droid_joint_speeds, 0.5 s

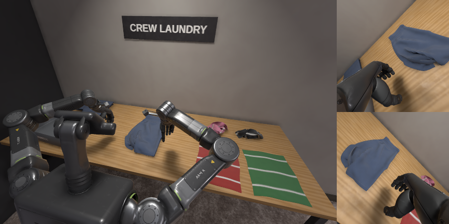R joints 121 41 -86 105 -94 88 -124, 515 -139 174, -17 -2 -99, 98 14 -17, 59, tips 15 10 125, 21 84 126, 4 84 126, -13 84 122, -28 87 110. L joints 130 53 -98 101 91 -80 41, 534 243 174, -17 2 -98, -98 12 17, 60, tips 15 -9 124, 21 -85 126, 4 -84 125, -13 -84 121, -28 -87 110. Torso joints 157. Base. Camera -153 -319 733, 84 20 -50, 24 -97 2

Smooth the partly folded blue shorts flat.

[-0.07, -0.08, -0.03, 0.04, -0.16, -0.12, 0.08, 0.38, 0.000, 0.000, 0.000, 0.000, 0.000, 0.000, 0.000, 0.000, 0.000, 0.000, 0.000, 0.000, 0.000, 0.000, 0.000, -0.05, 0.00, 0.00, 0.26, -0.32, 0.20, 0.34, 0.38, 0.000, 0.000, 0.000, 0.000, 0.000, 0.000, 0.000, 0.000, 0.000, 0.000, 0.000, 0.000, 0.000, 0.000, 0.000, 0.000, 0.000, 0.000, 0.000]
